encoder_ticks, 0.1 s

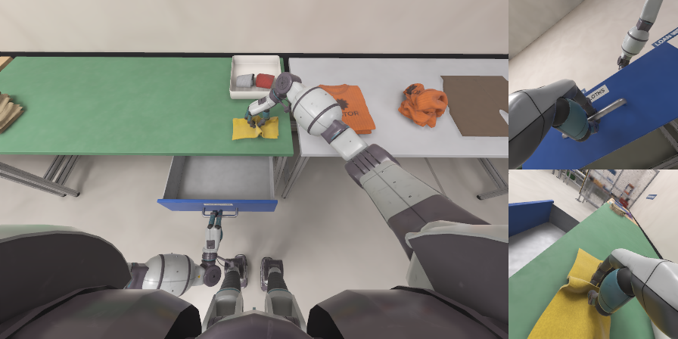R joints 54 20 -47 70 75 -71 -61, 723 -18 825, 1 2 -100, 4 100 2, 6, tips 23 51 148, 29 76 152, 6 80 152. L joints 16 40 -95 87 -97 -101 132, 301 171 675, 93 -1 -37, -37 0 -93, 0, tips 22 -51 152, 31 -63 154, 7 -57 151. Torso joints 554. Base. Head 0 63. Camera 112 0 1514, 45 0 -89, 0 -100 0
2661,2279,1513,2849,2903,1236,1355,6,23,51,148,29,76,152,6,80,152,2233,2504,969,3040,948,903,3553,0,22,-51,152,31,-63,154,7,-57,151,554,0,0,2048,2049,2764

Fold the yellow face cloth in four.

2662,2276,1512,2847,2901,1237,1356,0,23,59,146,30,67,150,6,75,151,2233,2506,969,3046,947,904,3550,0,31,-80,138,28,-43,144,7,-53,149,554,0,0,2048,2048,2764
